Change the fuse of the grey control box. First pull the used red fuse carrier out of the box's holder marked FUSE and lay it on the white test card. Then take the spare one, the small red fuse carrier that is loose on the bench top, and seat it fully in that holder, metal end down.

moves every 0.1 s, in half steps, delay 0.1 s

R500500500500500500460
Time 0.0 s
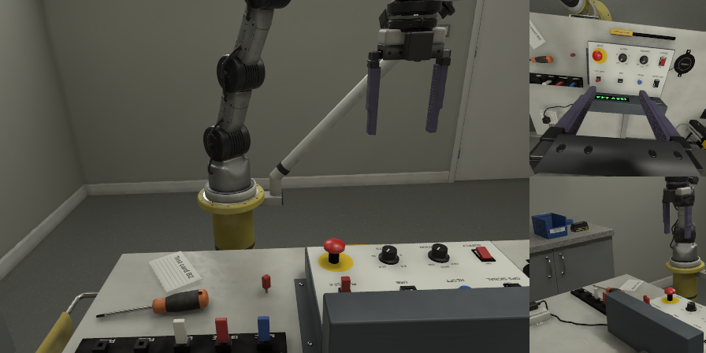C522 R552539390500600500600500501080e503482444

R495512497498500501460
R485530492494500500460
R473552488491500499473
R465572484487500500500
R460584481484500501500
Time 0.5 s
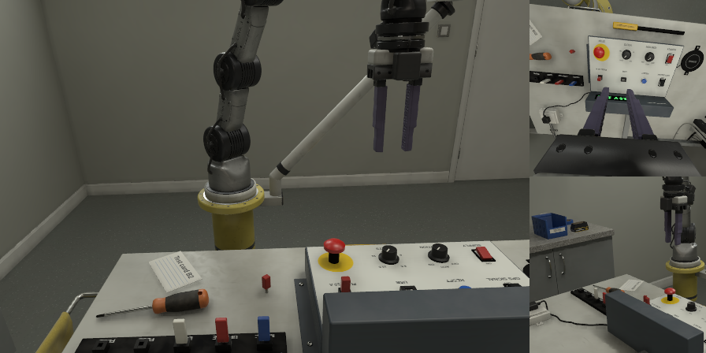C522 R548548388500600495600500501032e500481446

R456588481483500499500
R455588479483500499500
R458588480484500501500
R462582481485500500500
R469572483487500500500
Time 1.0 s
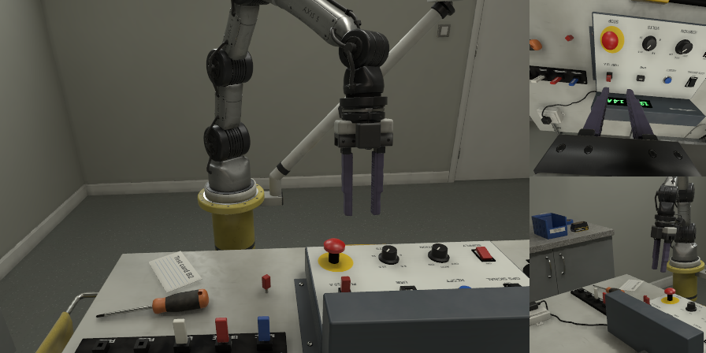C522 R536573383500598480600500501032e496480448

R476562485489500499500
R481558485494500500500
R487552487496500499500
R496542489
R499528492
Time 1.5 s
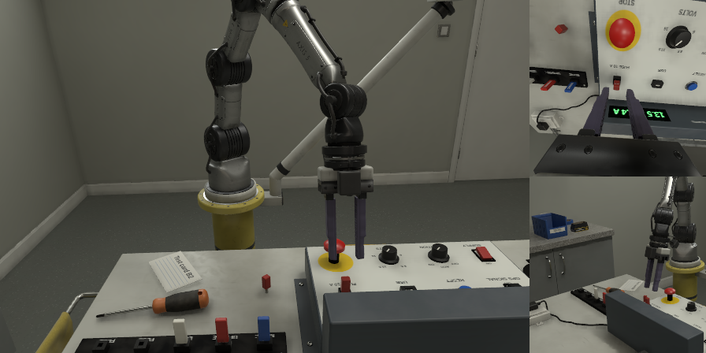C522 R531589378501596473600499501032e497483443

hold
hold
hold
R500500500
R499504498
R499516496
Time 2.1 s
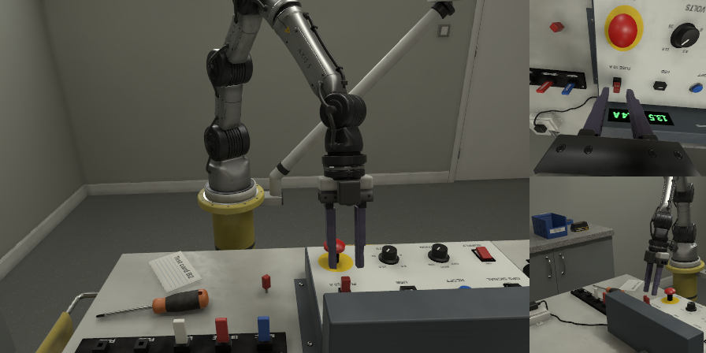C522 R531592378501596472600499501032e498485441

R498528492
R497532490501498502500
R499528492
R501516496
R499506498
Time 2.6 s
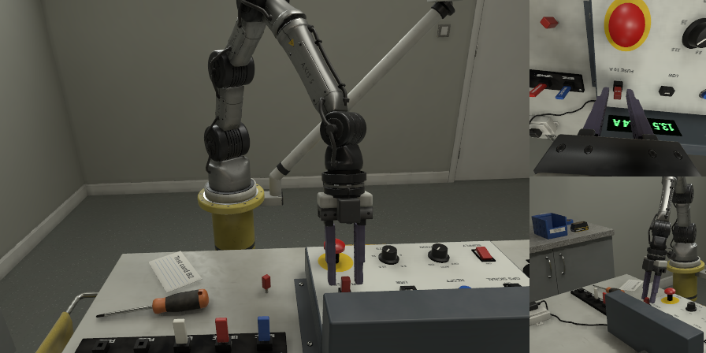C522 R530598376500596473600500502032e500488437

hold
R500500500500500500468
hold
hold
hold
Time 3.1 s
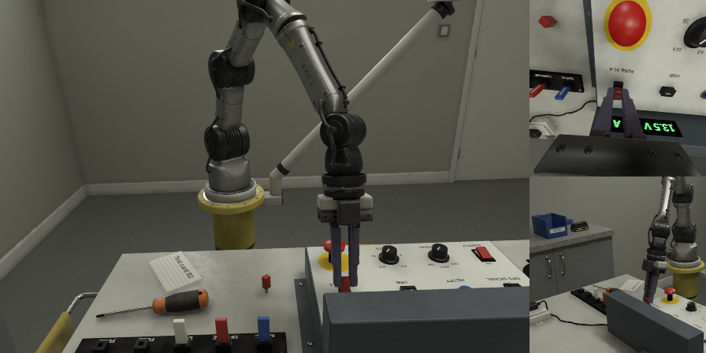C522 R530599375500596473600500502013e500488436

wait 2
R501492502
R501482502
R501472502
R501468502
R501470502500500500500
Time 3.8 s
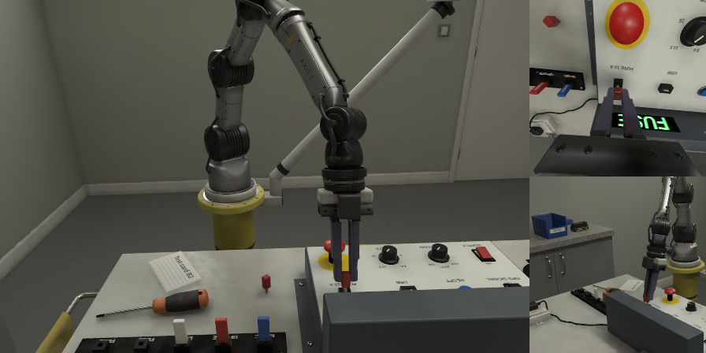C522 R530595376500596473600500501013e500487438

R500474500
R500484500
hold
hold
hold
R489494506503496503500
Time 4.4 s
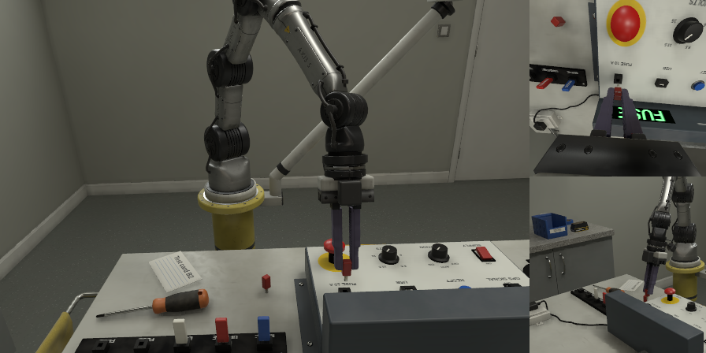C522 R530591376500596473600500502013e498485440

R476488512509490508500
R462486519514486512500
R451488524519482515500
R446492528522478516500
R442498529523478518500
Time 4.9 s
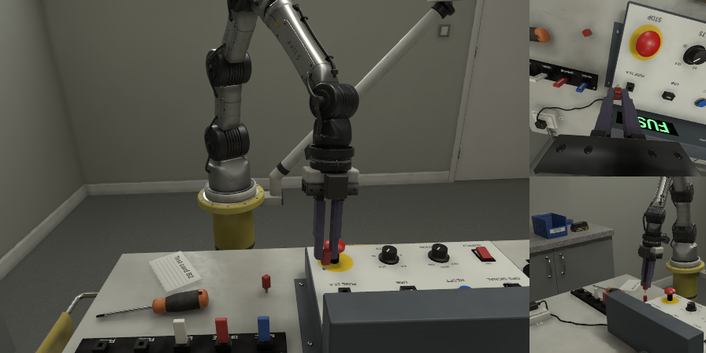C522 R521588380494599484599509515013e495484441

R442504529523478518500
R440508530523480518500
R440512530521480519500
R442514529521478519500
R443516531523478518500
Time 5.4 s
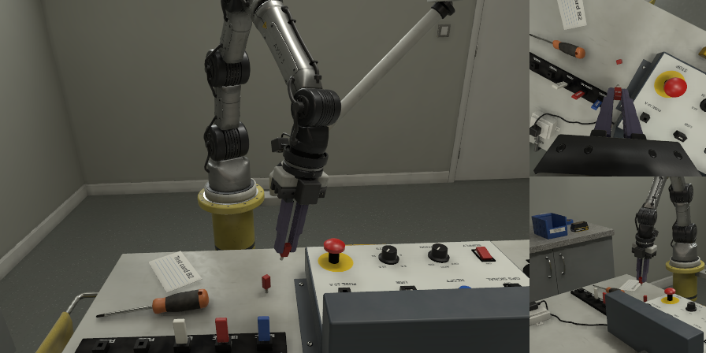C522 R505590389478598502591519538013e492484439

R442516529522478516500
R444516529522478516500
R446516528521478519500
R446518528521478519500
R446518528523480518500
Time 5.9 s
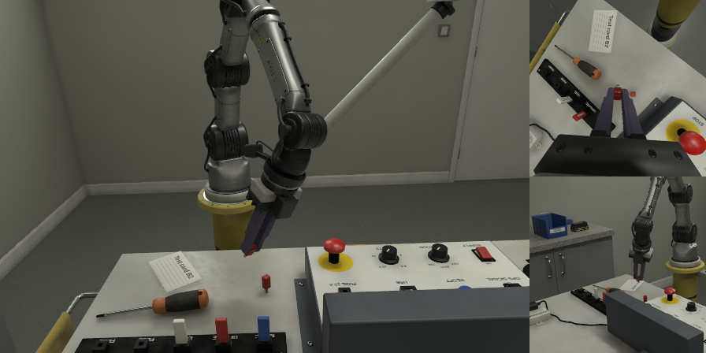C522 R489594397461591515576523560013e492486435

R446516528523480518500
R446516528520478517500
R446516528520478517500
R446516528523478518500
R446518528523478518500
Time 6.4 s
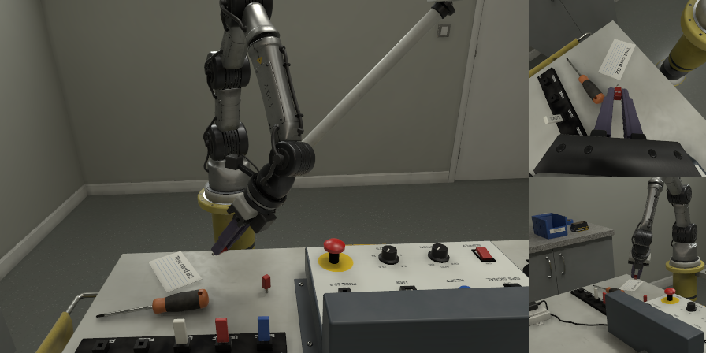C522 R474599405443579523559519579013e493490430

R446518528520478517500
R446516528520478517500
R444516529522478516500
R446518528520480517500
R450520527520480517500
